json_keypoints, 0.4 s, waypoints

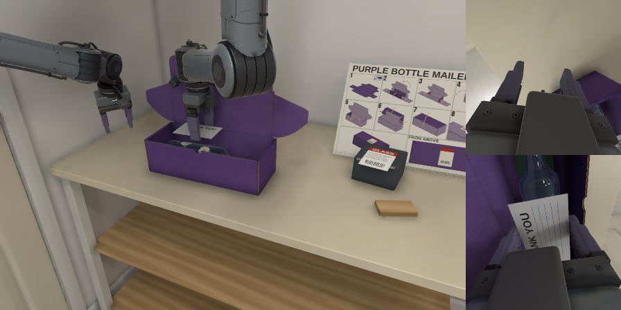R 280 3 139, 2 -1 -100, -100 -5 -2, 76. L 225 274 132, 18 18 -97, 79 -61 3, 60. Base. Camera -533 -510 567, 78 40 -47, 44 -90 -3
{"right": {"points": [277.6, 4.2, 259.0, 327.6, 5.2, 139.8, 231.8, 0.8, 138.2]}, "left": {"points": [203.4, 251.9, 248.2, 256.8, 249.1, 133.6, 193.7, 298.1, 130.9]}, "base": [0.0, 0.0, 0.000]}

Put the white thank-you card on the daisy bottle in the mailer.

{"right": {"points": [279.9, 21.7, 259.2, 327.8, 23.7, 139.3, 232.8, 20.2, 139.0]}, "left": {"points": [203.6, 251.8, 248.3, 257.0, 248.8, 133.7, 194.0, 297.9, 130.9]}}
